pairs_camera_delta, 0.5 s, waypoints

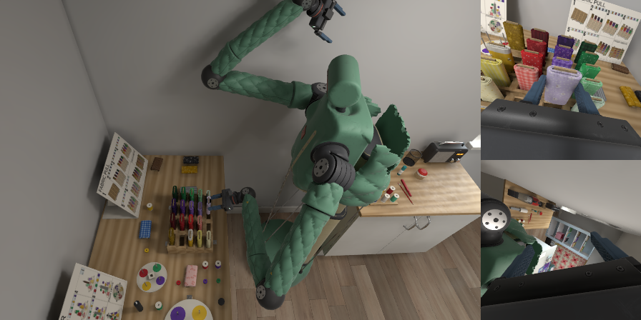R 407 -569 1197, 78 27 57, 42 -89 -16, 110. L -161 234 1505, -96 23 16, -7 -76 65, 55. Base. Camera 1462, 10 -64 -76

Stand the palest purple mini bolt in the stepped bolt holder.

R: position x=+0 y=+1 z=-1 | L: position x=-3 y=+14 z=+16 rotation rx=+0.2 ry=-0.2 rz=+0.1 grip=-10 | base forward=+0 left=+0 turn_left=+0.0
